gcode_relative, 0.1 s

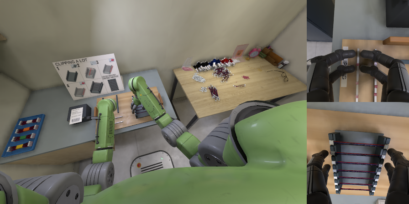R 477 -30 58, 0 0 -100, -10 99 0, 126, tips 18 -72 146, 18 72 146, -18 72 146, -18 -75 146. L 419 270 28, -1 48 -88, 100 1 0, 8, tips 18 12 131, 18 -12 131, -18 -13 131, -18 13 131. Base. Camera 99 -17 721, 51 -14 -85, -25 -97 0

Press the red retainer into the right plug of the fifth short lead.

T1 G91 G1 X0.0 Y0.0 Z0.0 A0.0 B0.0 C0.0 S113.5
T2 G91 G1 X0.2 Y-0.4 Z-0.9 A0.0 B0.0 C0.0 S8.5
